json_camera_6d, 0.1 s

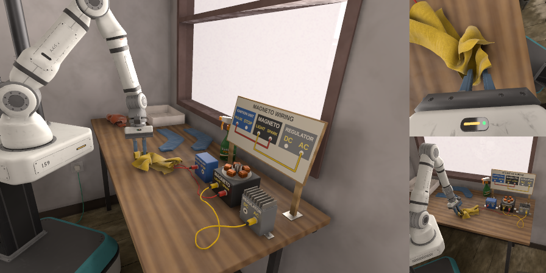R -270 79 978, 7 100 5, -94 8 -33, 22. Base. Camera 449, 5 -94 -35
{"arm": {"position": [-0.270, 0.079, 0.978], "rotation": [0.336, 0.021, -0.942, -0.940, 0.078, -0.333], "gripper": 0.022}, "base": [0.000, 0.000, 0.000]}

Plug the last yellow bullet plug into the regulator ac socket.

{"arm": {"position": [-0.270, 0.078, 0.978], "rotation": [0.336, 0.021, -0.942, -0.939, 0.079, -0.333], "gripper": 0.026}, "base": [0.000, 0.000, 0.000]}
